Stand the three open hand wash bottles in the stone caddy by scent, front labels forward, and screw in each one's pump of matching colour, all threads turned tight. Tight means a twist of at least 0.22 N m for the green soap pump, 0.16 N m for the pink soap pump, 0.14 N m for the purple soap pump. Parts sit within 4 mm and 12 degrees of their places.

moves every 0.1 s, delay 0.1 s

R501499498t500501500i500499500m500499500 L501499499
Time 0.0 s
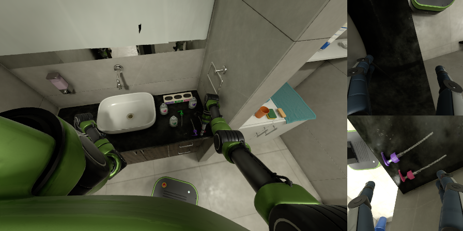C558 R555715361500600500525500597126t500425646i512574647m488574647e557630296 L366716325500600500475500403126t500575645i512426647m488426647e429652279

R496499504504499500500 L502497504501501501500
R489498514509499500500 L504495512502503501500
R479496518513496500500t500503501i500498501m500498501 L507492522503506502500
R471492517513494500500t500509503i500493502m500493502 L509489530503509502500
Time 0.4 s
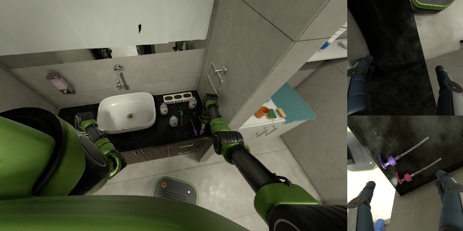C558 R553715364500600506524494597126t500426646i512572647m488572647e556631295 L366715328499600501473501404126t500575645i512426647m488426647e429652279

R464489516514490500500t500502501i500498501m500498501 L513485536504510504500
R459486520517486500500t500512503i500491502m500491502 L517480542506510505500i500488496m500489496
R458486523519481499500t500499498i500500498m500500498 L521473539509509506500i500478493m500479493
R461485525520476497500t500500497i500499498m500499498 L522465530512506507500i500467490m500467490
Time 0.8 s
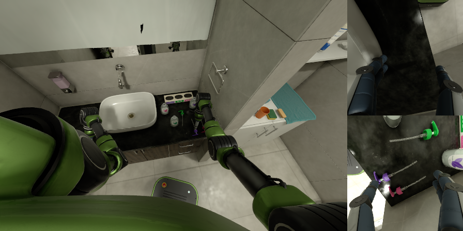C558 R541710373499597524511476596114t500435648i512566649m488566649e553635293 L371712338495600504465502406101t500575645i512456654m488458654e432652284

R467484521519471495500t500497497i500501498m500501498 L518463511514501507500i500458487m500451485
R473484517517467494500t500502499i500497499m500497499 L511471489513496506500i500450485m500443483
R478483510514465492500t500504500i500496500m500496500 L500484465510491503500i500446482m500450483
R481480501512465489500t500506500i500495500m500495500 L488496440505488501500i500490496m500495498
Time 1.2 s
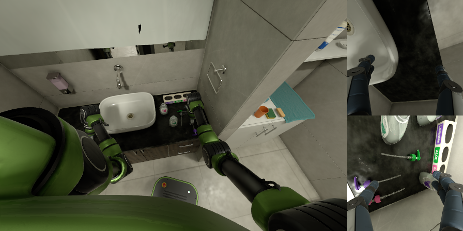C558 R527705378492590544476456586113t500434646i512564647m488564647e544638286 L373700337487597519464513408126t500575645i512421645m488418643e436654275

R485476492511464487500i500495500m500495500 L481504428502486499500i500508504m500510506
R490475485509464486500t500505500i500495500m500495500 L479510426499485498500i500513507m500513507
R497477483507464486500t500504500i500495500m500495500 L481515432497486499500i500509504
R503479484505464486500t500505500i500495500m500495500 L484518441496487500500
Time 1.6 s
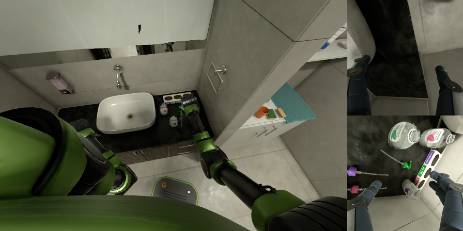C558 R523697376485586549435454560101t500441646i512558647m488558647e543644277 L367702314485597519480516403126t500575645i512423646m488423646e443656264

R507480484504464485500t500504500i500495500m500495500 L489517452495489500500m500502501
R508480483503464484500t500505500i500494500m500494500 L491514462496491500500
R509479479502465484500t500505500i500495500m500495500 L493510474497494500500m500501500
R509478476502465483500t500505500i500494500m500494500
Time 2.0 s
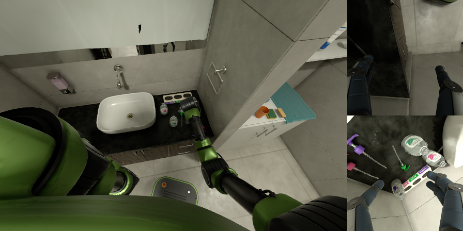C558 R524690371479587545409466523089t500446646i512552647m488552647e543648268 L362708297484598513493511401126t500575645i512426647m488426647e444656260

R510477473501465483500t500505500i500495500m500495500 L498501493
R512478472501464483500t500505500i500494500m500494500
R514478472500464483500t500510500i500495500m500495500
R515479473500465483500t500505500i500494500m500494500
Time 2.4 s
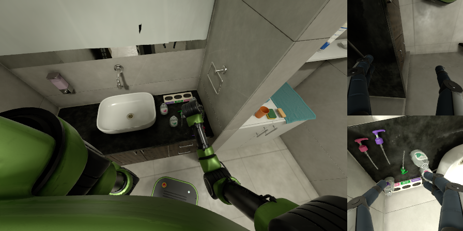C558 R527682362480591537403486482076t500452646i512546647m488546647e546652260 L361709295483598511495511401126t500575645i512426647m488426647e445657261

R515478473500465483500t500505500i500495500m500495500
R514479473500466483500t500505500i500495500m500495500
R514480473499468483500i500495500m500495500
R513482474499470484500t500505500i500495500m500495500
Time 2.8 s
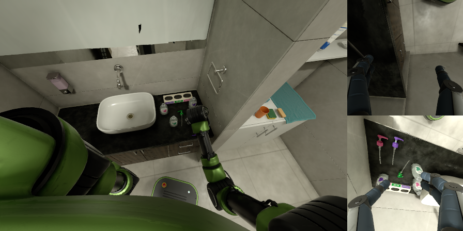C558 R532675352485594529418505443063t500460646i512540647m488540647e549654250 L361709295483598511495510401126t500575645i512426647m488426646e444656261

R511484478499474487500t500505500i500495500m500495500
R509487482500479489500t500502500i500498500m500498500
R507492488500486493500t500511498i500492499m500492499
R504496493t500501500i500499500m500499500
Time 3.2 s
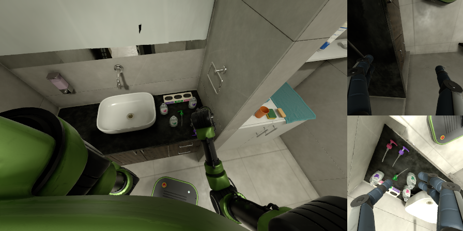C558 R536669345492597525440516421054t500464646i512535647m488535647e551656244 L361709295483598511495510401126t500575645i512426647m488426646e445657261

Rt500510498i500492499m500492499
Rt500497501i500501501m500501501
R500499499500500500500i500501500m500501500
hold
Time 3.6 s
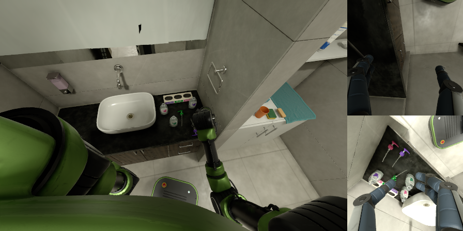C558 R536669344493597524444516419044t500470645i512531646m488531646e552656242 L361709295483598511495510401126t500575645i512426647m488426646e444656261

hold
R501499498i500501500 L501499498
R501499497 L501499497
hold
L501499498
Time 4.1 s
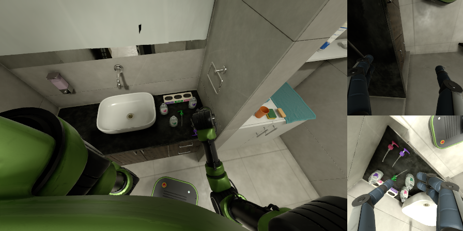C558 R536669344493597524444516419049t500466646i512533646m488533646e552656242 L361709295483598511495510401126t500575645i512426647m488426646e445656261

hold
hold
B500500501
B503503508
B507509521
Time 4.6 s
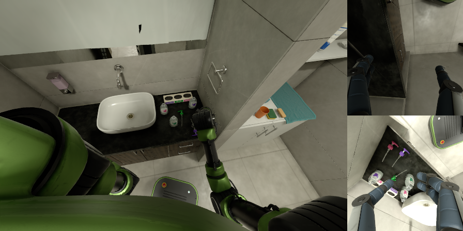C558 R536669344493597524444516419049t500466646i512533646m488533646e552656242 L361709295483598511495510401126t500575645i512426647m488426646e445657261

B512515535
B516521547
B519526558
B521530566
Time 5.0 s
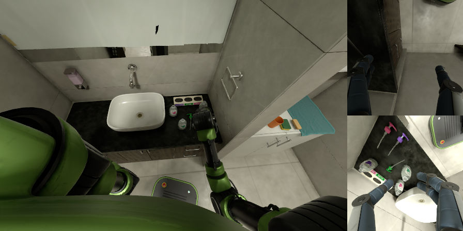C558 R536669345493597525444516419049t500466646i512533646m488533646e552656240 L361708295483598511495511401126t500575645i512426647m488426646e445657261

B523531572
B524533575
R501499497 B523533575
B522532572
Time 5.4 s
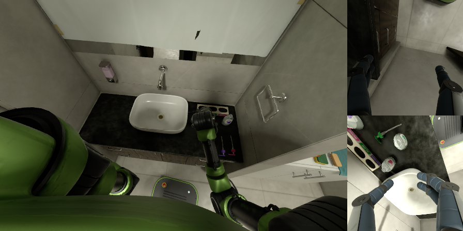C558 R536669344493597524444516419049t500466646i512533646m488533646e553656238 L361709294483598511495510401126t500575645i512426647m488426646e447656260

B521529567
B519526560
B516521549
B512515537
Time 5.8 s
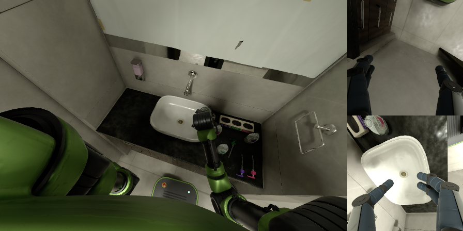C558 R537669343493597524444516419049t500466646i512533646m488533646e554656239 L361709294483598511495510401126t500575645i512426647m488426646e447656259

B507509524
L503497497 B503504510
hold
hold
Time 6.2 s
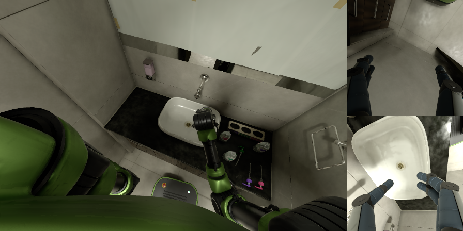C558 R537669343493597524444516419049t500466646i512533646m488533646e553656241 L362709294483598511495510401126t500575645i512426647m488426646e446657259

hold
hold
hold
hold
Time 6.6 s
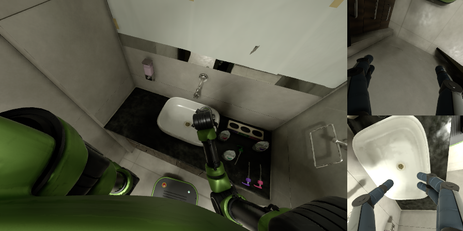C558 R536669344493597524444516419049t500466646i512533646m488533646e552656242 L361709295483598511495510401126t500575645i512426647m488426646e444657261

hold
hold
hold
hold
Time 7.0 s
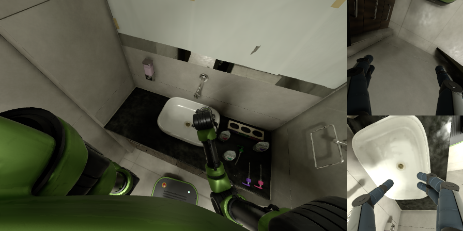C558 R536669344493597524444516419049t500466646i512533646m488533646e552656242 L361709295483598511495510401126t500575645i512426647m488426646e445657260

hold
hold
R511504499499503500500i500499500
R523510499497506500500t500501499i500500501
R538516499495510500500t500505499i500497500m500497500
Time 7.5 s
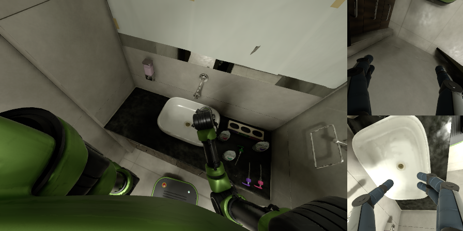C558 R537669344493597524443516419049t500466646i512533646m488533646e552656242 L361709295483598511495510401126t500575645i512426647m488426646e445657260

R548520500493512500500t500503500
R554523500492514500500t500507499i500494499m500494500
R557525500492514499500t500501500i500497500m500497500
R558526499492515499500t500505499i500496499m500496499
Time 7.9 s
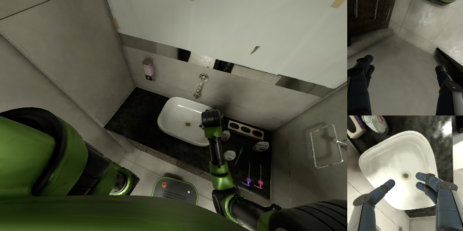C558 R552676344496598517433510427042t500471645i512530646m488530646e553656243 L361709295483598511495510401126t500575645i512426647m488426646e445657261

R558525499493515499500t500499500i500501500m500501500
R558525499493514499500t500503500i500498500m500498500
R558524499494514499500t500499501i500499501m500499501
R555524499494513499500t500503500i500497500m500497500
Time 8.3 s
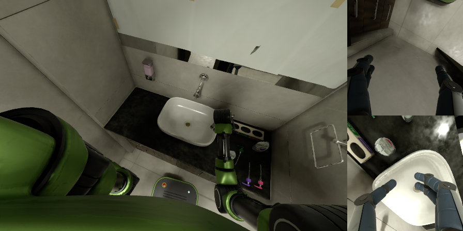C558 R572685344498600508421504439037t500473645i512528646m488528646e556655246 L361709295483598511495510401126t500575645i512426647m488426646e445657260

R551522498495512499500t500499500i500499500m500500501
R541518498496509499500t500499500
R531513498497507499500i500501500m500501500
R518507499
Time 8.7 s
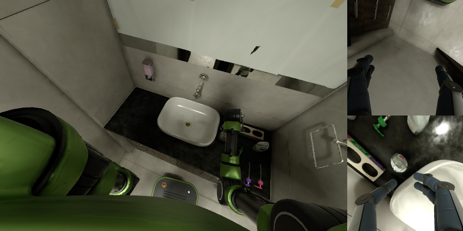C558 R590693344499600502413500451035t500473645i512526646m488527647e559654251 L361709295483598511495510401126t500575645i512426647m488426646e445657260

hold
R502500499500501500500
hold
hold
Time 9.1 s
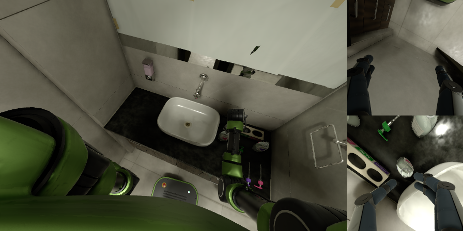C558 R595695344500600500411500454036t500473645i512526646m488527647e560654252 L361709295483598511495510401126t500575645i512426647m488426646e445657260

R501505498
R502512498t500503500i500498500m500497500
R503519497t500502500i500497500
R502522498t500502500i500498500
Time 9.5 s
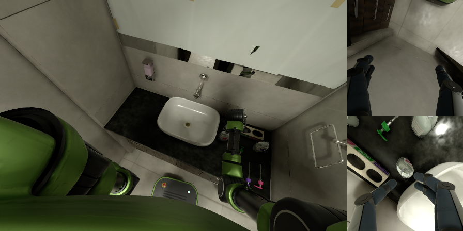C558 R595697343500600500411500454036t500473645i512526646m488526647e560654252 L361709295483598511495510401126t500575645i512426647m488426646e445657260

R501520498i500498500m500498500
R500516498t500503500i500498500m500498500
R500510498t500499500i500501500m500499500
Rt500504499i500497499m500497499
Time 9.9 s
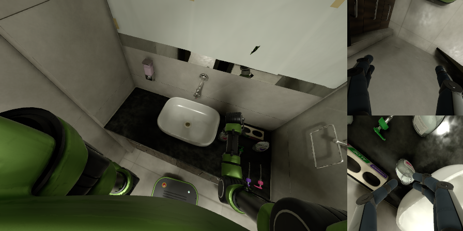C558 R595704343500600500411500454030t500476645i512523646m488523647e560654251 L361709295483598511495510401126t500575645i512426647m488426646e445657260

Rt500500501i500500501m500501500
Rt500503500i500497500m500496500
Rt500503501i500496501
Rt500505500i500495500m500496500
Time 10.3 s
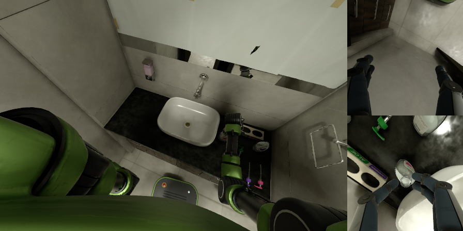C558 R595705343500600500411500454026t500478645i512522647m488521646e560654251 L361709295483598511495510401126t500575645i512426647m488426646e445657260

Rt500505500i500495500m500496500
Rt500504500i500495500m500496500
Rt500502499i500498499m500499499
Rt500505498i500496498m500497499
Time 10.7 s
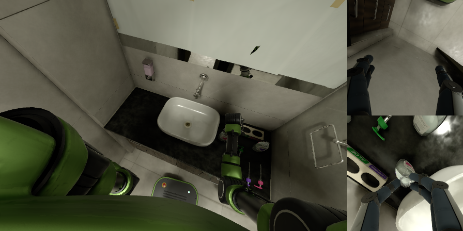C558 R595705343500600500411500454017t500483646i512517647m488516646e560654251 L361709295483598511495510401126t500575645i512426647m488426646e445657260

Rt500507497i500495498m500496499
Ri500494498
Rt500506498m500496499
hold
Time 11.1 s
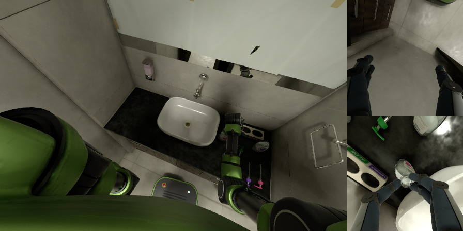C558 R595705343500600500411500454015t500484645i512516646m488515646e560654251 L361709295483598511495510401126t500575645i512426647m488426646e445657260

hold
R501493499
R503485500
R508476501
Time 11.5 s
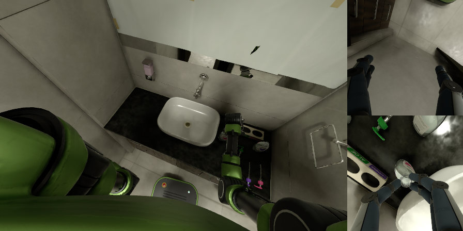C558 R595704343500600500411500454015t500484645i512516646m488515646e560654251 L361709295483598511495510401126t500575645i512426647m488426646e445657260

R515470501
R525469502
R534471503500501500500t500507498i500493498m500495498
R543477504t500508498i500492498m500494498
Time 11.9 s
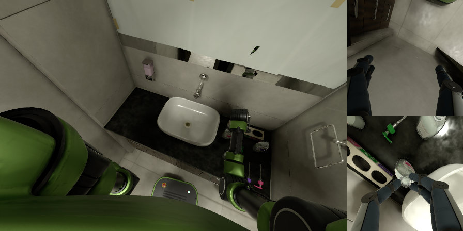C558 R601695344500600500411500455015t500484645i512516646m488515646e561654253 L361709295483598511495510401126t500575645i512426647m488426646e445657260

R549484504t500508497m500493497
R552490505500501499500t500509497
R553494505i500491497
R553497505m500493498
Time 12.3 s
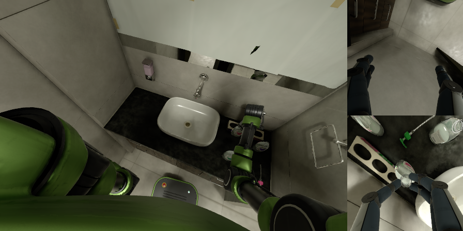C558 R618689346500600500410500456014t500485645i512516647m488515646e567651260 L361709294483598511495510401126t500575645i512426647m488426646e444657260

R553499504
R553501503
R553502503
R552504503
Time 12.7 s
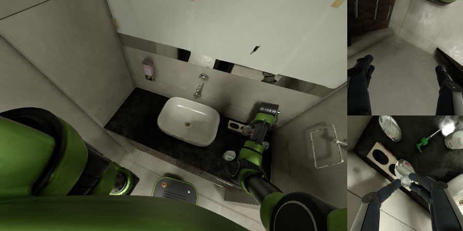C558 R637690347500600500410500456014t500484645i512516647m488515646e575647266 L361709294483598511495510401126t500575645i512426647m488426646e444657260

R551504503
R546505502
R541504502
R533504501
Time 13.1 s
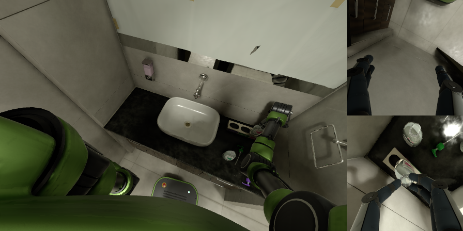C558 R654692349500600500410500456014t500484645i512516647m488515646e585642272 L361708294483598511495510401126t500575645i512426647m488426646e444657260

R525503500
R514501499
hold
hold
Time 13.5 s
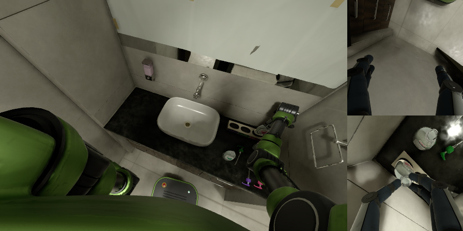C558 R662693349500600500410500456014t500484645i512516647m488515646e591637275 L361708294483598511495510401126t500575645i512426647m488426646e444656260

hold
hold
hold
R499499500
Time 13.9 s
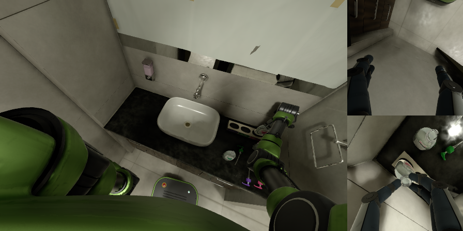C558 R663693349500600500410500456014t500484645i512516647m488515646e591637275 L361709294483598511495510401126t500575645i512426647m488426646e444657260

hold
R499498500
hold
hold
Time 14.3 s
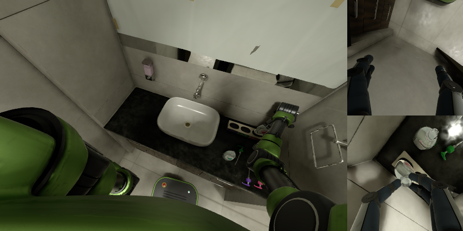C558 R662693349500600500410500456014t500484645i512516647m488515646e591637275 L361708294483598511495510401126t500575645i512426647m488426646e444656260

R498502498500501500500
R498505497500503500500
R498510497500504501500
R499513498
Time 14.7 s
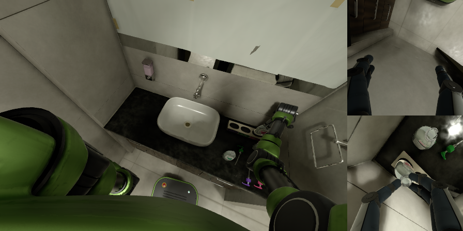C558 R662694349500600500409500458014t500484645i512516647m488515646e591637275 L361708294483598511495510401126t500575645i512426647m488426646e444656260

R500515499500502500500
R500515499
R500513499
R500511499
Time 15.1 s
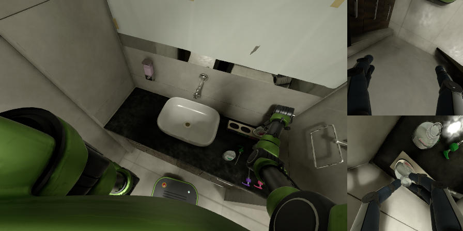C558 R662700349500600500408500460014t500484645i512516647m488515646e591637275 L361708294483598511495510401126t500575645i512426647m488426646e444656260

R500506499
hold
hold
hold
